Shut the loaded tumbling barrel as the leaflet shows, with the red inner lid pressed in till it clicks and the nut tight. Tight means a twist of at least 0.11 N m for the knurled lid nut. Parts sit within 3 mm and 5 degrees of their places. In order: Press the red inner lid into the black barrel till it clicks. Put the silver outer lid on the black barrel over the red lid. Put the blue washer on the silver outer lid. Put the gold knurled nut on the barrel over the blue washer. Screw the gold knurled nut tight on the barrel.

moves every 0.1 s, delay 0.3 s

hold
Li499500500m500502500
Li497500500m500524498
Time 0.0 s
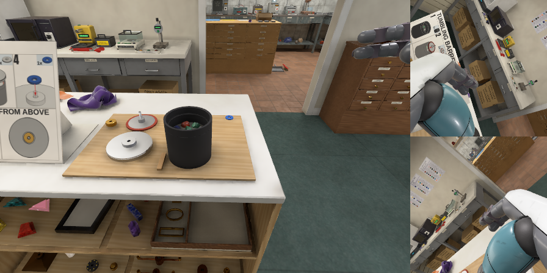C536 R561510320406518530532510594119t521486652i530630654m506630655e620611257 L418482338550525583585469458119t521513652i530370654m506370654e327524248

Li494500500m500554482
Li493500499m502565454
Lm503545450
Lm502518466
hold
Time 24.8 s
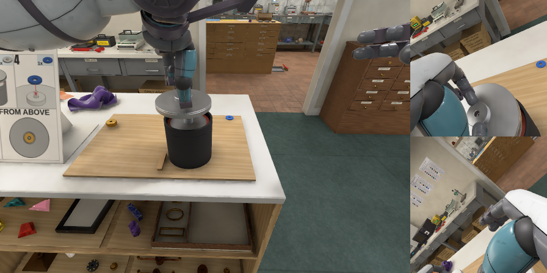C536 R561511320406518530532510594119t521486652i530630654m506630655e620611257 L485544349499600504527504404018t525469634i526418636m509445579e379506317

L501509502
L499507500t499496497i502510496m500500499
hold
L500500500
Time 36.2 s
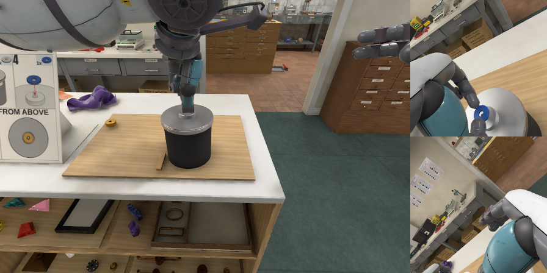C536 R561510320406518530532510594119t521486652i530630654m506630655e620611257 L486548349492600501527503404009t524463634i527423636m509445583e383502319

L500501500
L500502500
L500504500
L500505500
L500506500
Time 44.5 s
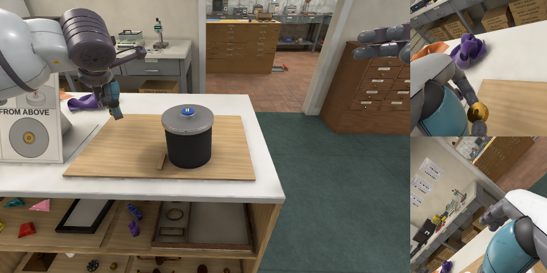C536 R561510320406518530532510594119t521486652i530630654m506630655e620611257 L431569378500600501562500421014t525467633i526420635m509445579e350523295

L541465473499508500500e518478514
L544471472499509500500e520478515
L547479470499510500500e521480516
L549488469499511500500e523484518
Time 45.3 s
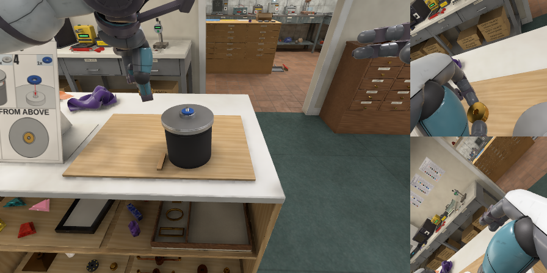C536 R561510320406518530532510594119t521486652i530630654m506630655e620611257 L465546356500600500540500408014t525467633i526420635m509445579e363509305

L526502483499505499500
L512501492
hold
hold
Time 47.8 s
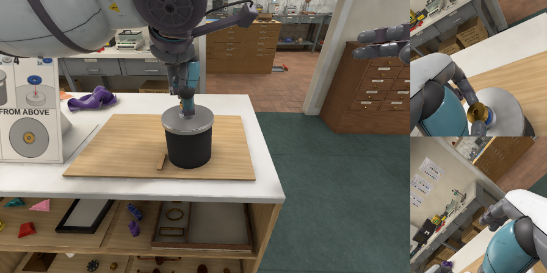C536 R561510320406518530532510594119t521486652i530630654m506630655e620611257 L487550350500600500528500404014t524467633i526420635m509445579e379506317

hold
hold
hold
hold
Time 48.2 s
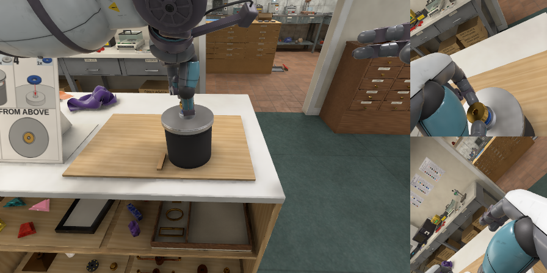C536 R561510320406518530532510594119t521486652i530630654m506630655e620611257 L487550349500600499528499404014t524467633i526420635m509445579e380506317

L500500500500506500500
L500500501500514500500
L499501501500519500500
L499501501501521500500
L499501501501516499500
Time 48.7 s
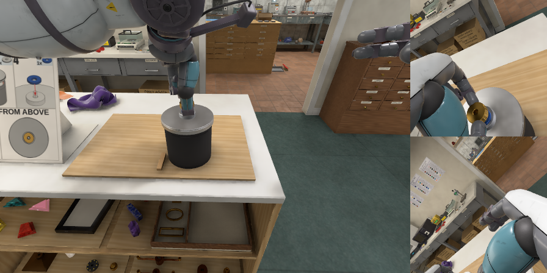C536 R561510320406518530532510594119t521486652i530630654m506630655e620611257 L487550350500600499523499403014t524466633i526420635m509445579e379506317

L499500500500508499500
hold
hold
hold
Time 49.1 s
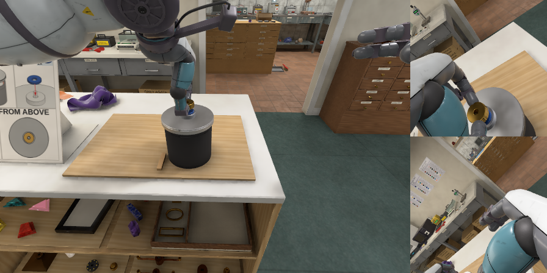C536 R561510320406518530532510594119t521486652i530630654m506630655e620611257 L487550350500600500499500400014t524467633i526420635m509445579e372510314

L500501500t499497499i501506498
L500502500t500499500i500502500
Lt500501500i500499500
L499501500500499500500
L499497500500493500500t500501500
L500492499500487500500t500502500i500499500
L501489499500483500500t500504500i500497500e518485508
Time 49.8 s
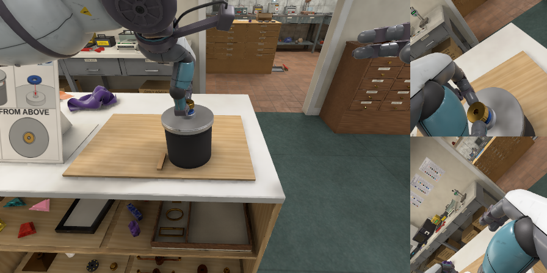C536 R561510320406518530532510594119t521486652i530630654m506630655e620611257 L487550350500600500498500400015t524467634i526419636m509445579e371510313

L502489498500482501500t500505500e518482508
L501492493500486501500t500501500i499496500m500501504
L500496489500491501500t500498500m500501508
L500503491m500502509
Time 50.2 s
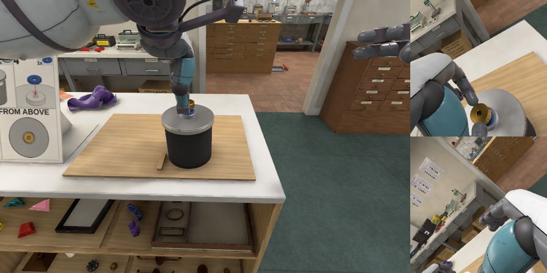C536 R561510320406518530532510594119t521486652i530630654m506630655e620611257 L487548350501600500513500401019t524470634i526417636m509445579e375507315

L500507496m500500508
L500507500499500500500m500500505
L500505500i500501500m500499503
hold
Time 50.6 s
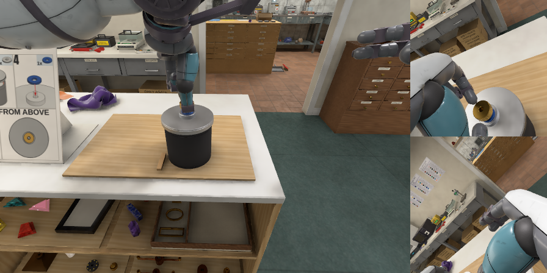C536 R561510320406518530532510594119t521486652i530630654m506630655e620611257 L487546347500600500527500404020t524470634i525414636m509446587e379504317

Li500500501
hold
L503504500i500500502
L507504501
L510504500
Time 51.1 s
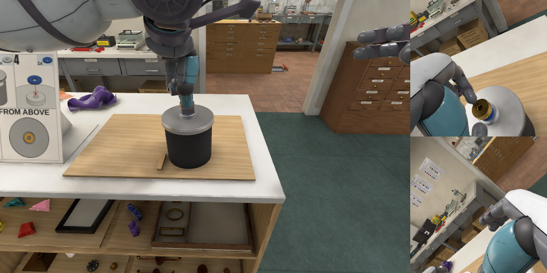C536 R561510320406518530532510594119t521486652i530630654m506630655e620611257 L487547347500600500527500404020t524470634i525414634m509446592e379504317

L510504496
L507504491
L503504489
L498504489i499499502
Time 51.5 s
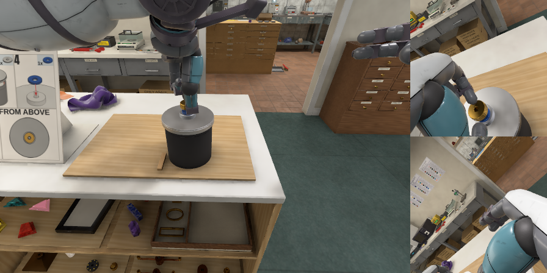C536 R561510320406518530532510594119t521486652i530630654m506630655e620611257 L489547347500600500527500404019t524470634i525415634m509446592e381504318

L494504490
L490504493
L488503497i499498503
L488504502i499497503
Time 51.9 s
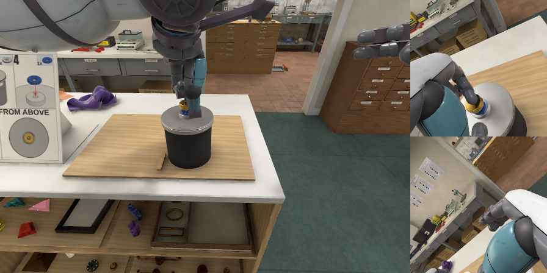C536 R561510320406518530532510594119t521486652i530630654m506630655e620611257 L490547343500600501527501404019t524470634i525415634m509446592e382503319

L490504507
L493504510i499496502
L497504512
L501504512i499495503
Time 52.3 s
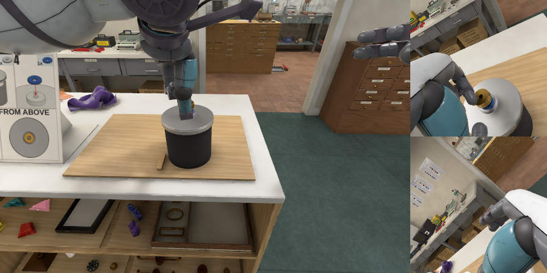C536 R561510320406518530532510594119t521486652i530630654m506630655e620611257 L486547342500600501527500404019t524470634i525416635m509446592e379504317

L506504511i499494503
L507504508
Li499494502
Li499494502
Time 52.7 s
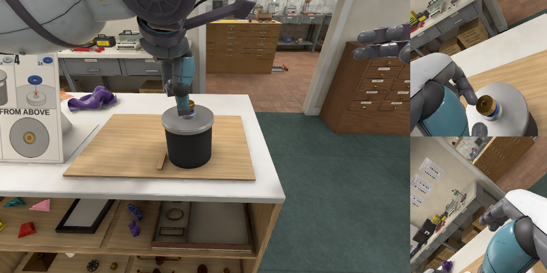C536 R561510320406518530532510594119t521486652i530630654m506630655e620611257 L485547346500600500527500404019t524470634i525416635m509446592e378505316

Li499494502
Li499494503
Li499493503
L504504501
L509504500
